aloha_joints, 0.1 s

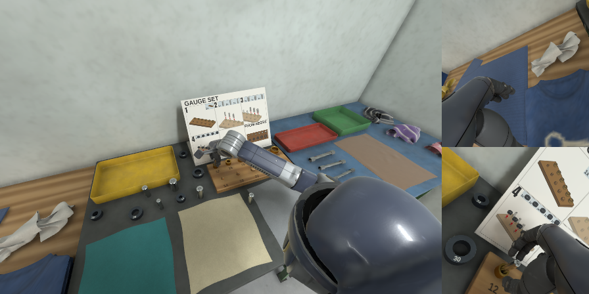R joints 67 57 -82 102 29 -72 43, 540 -317 69, 9 -4 -100, 97 -24 10, 31, tips 15 24 124, 24 69 125, 6 71 125, -10 40 61, -22 40 55. L joints 92 64 -48 114 66 -101 12, 372 442 223, 0 0 -100, -98 -21 0, 96, tips 15 12 123, 21 -106 124, 4 -106 125, -13 -107 122, -28 -104 102. Torso joints 572. Base. Head -34 41. Camera 102 -47 601, 62 -42 -66, -56 -83 0
[1.605, 1.117, -0.836, 1.986, 1.150, -1.760, 0.216, 1.00, 0.015, 0.012, 0.123, 0.021, -0.106, 0.124, 0.004, -0.106, 0.125, -0.013, -0.107, 0.122, -0.028, -0.104, 0.102, 1.176, 0.990, -1.423, 1.773, 0.509, -1.250, 0.747, 0.32, 0.015, 0.024, 0.124, 0.024, 0.069, 0.125, 0.006, 0.071, 0.125, -0.010, 0.040, 0.061, -0.022, 0.040, 0.055, 0.572, 0.000, 0.000, 0.000, -0.597, 0.723]

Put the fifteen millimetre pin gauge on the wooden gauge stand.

[1.605, 1.117, -0.836, 1.986, 1.150, -1.760, 0.216, 1.00, 0.015, 0.012, 0.123, 0.021, -0.106, 0.124, 0.004, -0.106, 0.125, -0.013, -0.107, 0.122, -0.028, -0.104, 0.102, 1.176, 0.990, -1.423, 1.773, 0.509, -1.250, 0.747, 0.32, 0.015, 0.023, 0.124, 0.024, 0.070, 0.125, 0.006, 0.070, 0.125, -0.010, 0.040, 0.063, -0.021, 0.039, 0.058, 0.572, 0.000, 0.000, 0.000, -0.597, 0.723]
